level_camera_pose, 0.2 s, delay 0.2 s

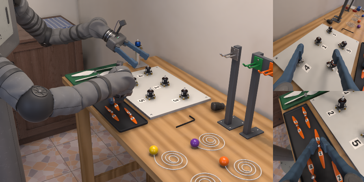R -91 676 1255, -15 68 72, 98 1 20, 10. L 12 591 1473, 77 47 -43, -49 0 -87, 90. Camera 1520, 0 45 89, 100 1 0
R477669564485568572598501520010 L503648618577547457451500413090

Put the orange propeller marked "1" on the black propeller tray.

R477669564485568572598500520025
